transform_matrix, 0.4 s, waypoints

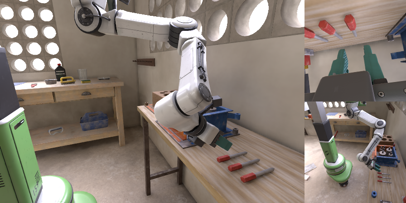R 661 -414 74, 80 -1 -60, 1 100 0, 31. Base. Camera 304 -742 335, 34 90 -27, 93 -36 -3
matrix: -0.599 0.013 0.800 0.661 0.012 1.000 -0.008 -0.414 -0.800 0.005 -0.599 0.074; gripper: 0.031
base: 0.000 0.000 0.000

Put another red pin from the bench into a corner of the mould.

matrix: -0.601 0.013 0.799 0.662 0.009 1.000 -0.010 -0.414 -0.799 0.001 -0.601 0.019
